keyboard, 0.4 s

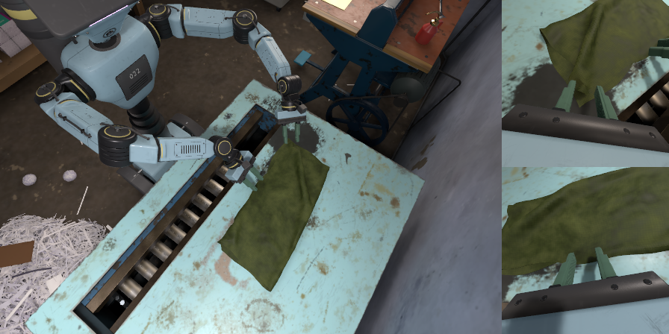R 67 922 342, 63 70 -34, -48 0 -88, 37. L 205 913 524, 13 72 -68, -98 0 -19, 36. Camera 1803, 4 91 40, 100 -5 0

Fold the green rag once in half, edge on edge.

R> f18 s2 L> f15 s2 x3
